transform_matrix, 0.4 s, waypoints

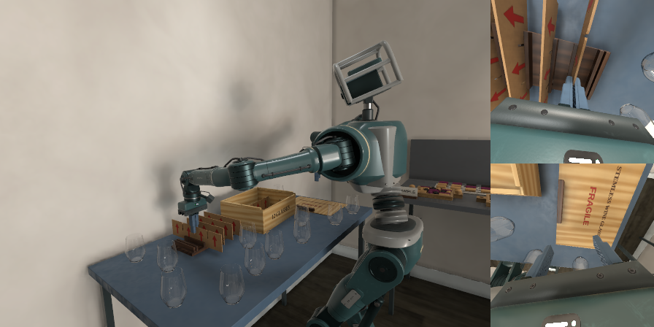R 339 -235 979, 1 1 -100, 34 -94 0, 76. L 549 427 869, 0 0 -100, -1 100 0, 2. Base. Camera -281 1076 1281, 64 -75 -15, -77 -64 -4
right matrix: 0.941 0.339 0.009 0.339 0.339 -0.941 0.005 -0.235 0.010 -0.002 -1.000 0.979; gripper: 0.076
left matrix: -1.000 -0.014 -0.002 0.549 -0.014 1.000 0.001 0.427 0.002 0.001 -1.000 0.869; gripper: 0.002
base: 0.000 0.000 0.000

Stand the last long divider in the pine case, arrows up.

left matrix: -1.000 0.020 0.001 0.547 0.020 1.000 -0.007 0.417 -0.001 -0.007 -1.000 0.934; gripper: 0.000
